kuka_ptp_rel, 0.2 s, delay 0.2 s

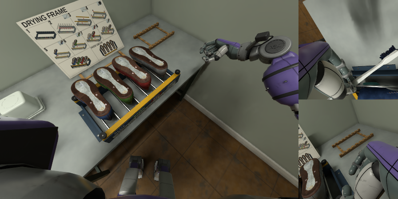R joints 53 50 -27 90 98 -53 20, 544 -182 193, -13 81 -57, 99 12 -5, 13, tips 17 27 107, 17 67 108, 6 44 74, -10 40 66. L joints -52 24 79 111 119 -99 124, 95 444 209, 81 -53 -25, 45 27 85, 0, tips 16 -38 124, 20 -52 125, 5 -52 124, -13 -51 121. Torso joints 467. Base. Head 6 63. Camera 132 6 535, 45 5 -89, 10 -100 0

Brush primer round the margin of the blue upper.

L: PTP_REL {A1 2.89, A2 5.70, A3 -2.84, A4 -9.08, A5 -0.83, A6 1.36, A7 -1.19}
